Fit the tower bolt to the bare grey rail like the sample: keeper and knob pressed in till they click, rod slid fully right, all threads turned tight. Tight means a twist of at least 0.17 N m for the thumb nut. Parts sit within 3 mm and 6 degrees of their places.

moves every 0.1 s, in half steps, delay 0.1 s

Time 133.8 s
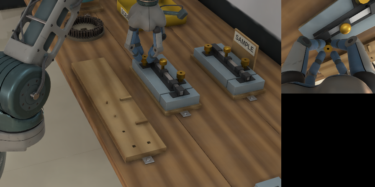C535 R510669542500600500420500440025t500478658i523500658m500522657r477500658e468589485

hold
hold
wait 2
R500502500
hold
hold
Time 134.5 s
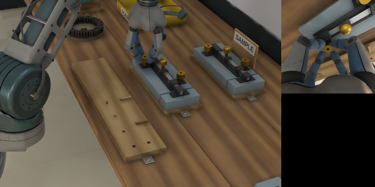C535 R510669542500600500420500440025t500478658i523500658m500522657r477500658e468589485

hold
R498500499500502500500t500505500i495500500m500496500r505500500
R499500502500512500500
R500500500500548500500t500505500i494500500m500496500r505500500
R500500500500588500500t500502499i497500499m500498499r503500499
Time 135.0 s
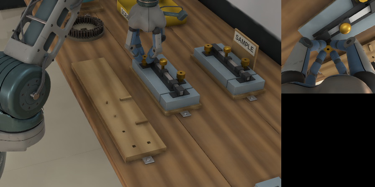C535 R510669543500600500411500453020t500481658i520500658m500520658r481500658e468589486

R498500499500606500500t500505497i492500496m500493496r508500496
R500500500500610500500t500508495i488500493m500488493r513500493
R500500500500610500500i487500493m500487494r513500493
R500498500500610500500m500488494
R500498500500610500500
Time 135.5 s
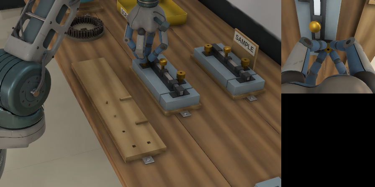C535 R510669542500600500413500550017t500482657i518500657m500518656r482500657e467587486

R500498500500610500500
R500498500500610500500
R500498500500610500500
R500498500500610500500
R500498500499610502500
